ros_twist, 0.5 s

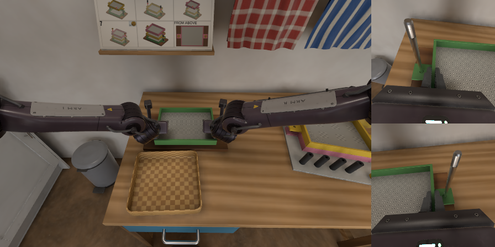R 620 -123 71, 75 -1 -67, -1 -100 0, 8. L 622 121 64, 74 -1 -67, -1 -100 1, 8. Base. Head 0 47. Camera 137 0 596, 68 0 -73, 0 -100 0

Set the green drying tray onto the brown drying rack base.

right_twist: {linear: {x: 0.000, y: 0.000, z: -0.044}, angular: {x: 0.00, y: 0.00, z: 0.00}}
right_gripper: {position: 0.000}
left_twist: {linear: {x: 0.001, y: 0.000, z: -0.044}, angular: {x: 0.00, y: 0.00, z: 0.00}}
left_gripper: {position: 0.000}
cmd_vel: {linear: {x: 0.000, y: 0.000}, angular: {z: 0.000}}
head: {pan: 0.00, tilt: 0.00}
